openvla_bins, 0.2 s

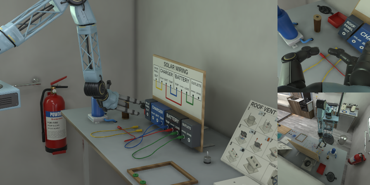R -115 85 2302, 35 38 86, 93 0 -38, 25, tips 0 -25 158, 30 125 156, 0 23 160, -30 123 159. Camera 780, 0 -97 -25

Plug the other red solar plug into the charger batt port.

130 136 124 119 98 121 41 128 128 128 128 128 128 128 128 128 128 128 128
